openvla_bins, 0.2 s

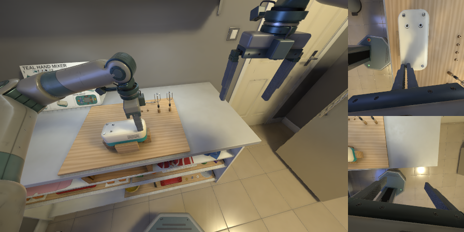R 225 -65 370, 0 73 69, 100 0 0, 128. L -151 49 514, 0 73 69, -28 -66 70, 7. Base. Camera 1401, 0 -73 -69

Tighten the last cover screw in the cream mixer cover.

128 128 128 128 128 128 255 128 128 128 128 128 128 44 128 128 128
